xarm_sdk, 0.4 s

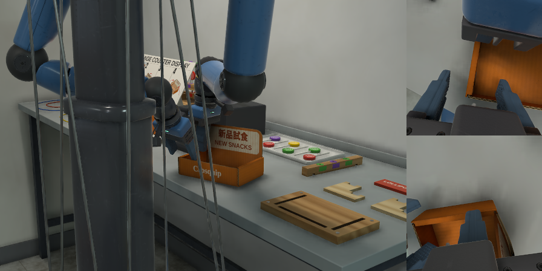R 366 89 62, -2 10 -99, 100 -8 -3, 0. L 287 96 64, 55 1 -83, -9 -99 -8, 68. Base. Camera -890 -682 468, 83 50 -25, 52 -85 0
right.set_servo_cartesian([366.2, 88.5, 61.9, -178.3, -5.7, 85.3])
right.set_gripper_position(0)
left.set_servo_cartesian([287.3, 96.2, 63.9, -174.8, -33.3, -7.8])
left.set_gripper_position(611)
base.move(0.0, 0.0, 0.0)

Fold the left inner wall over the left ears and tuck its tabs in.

right.set_servo_cartesian([366.4, 86.0, 48.0, -178.1, -4.9, 85.2])
left.set_servo_cartesian([264.3, 132.4, 128.2, -178.6, -24.0, -5.4])
left.set_gripper_position(846)
